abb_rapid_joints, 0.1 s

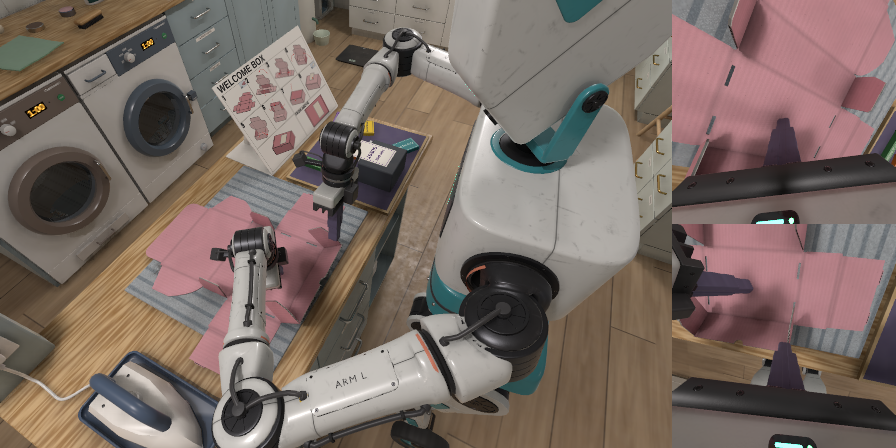R joints 93 23 -98 111 -89 74 -89, 373 -6 88, 0 16 -99, -7 -98 -16, 0. L joints 75 42 -91 100 80 -62 91, 483 102 16, 13 -32 -94, 51 -79 34, 0. Torso joints 372. Base. Camera 159 460 791, 25 -56 -79, -92 -38 -2
T_ROB_R: MoveAbsJ [92.6,22.9,-97.7,110.5,-89.4,73.7,-88.7], vmax, fine, tool0;
T_ROB_R: g_MoveTo 0.0;
T_ROB_L: MoveAbsJ [75.1,41.6,-90.7,100.5,80.4,-61.7,90.8], vmax, fine, tool0;
T_ROB_L: g_MoveTo 0.0;
Set_torso [372.4];
Set_base [0.0,0.0,0.0];

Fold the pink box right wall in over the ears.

T_ROB_R: MoveAbsJ [93.4,22.5,-99.1,104.9,-88.0,72.6,-93.9], vmax, fine, tool0;
T_ROB_L: MoveAbsJ [74.5,41.1,-91.1,99.6,80.8,-61.8,90.0], vmax, fine, tool0;
T_ROB_L: g_MoveTo 0.1;
Set_torso [369.9];
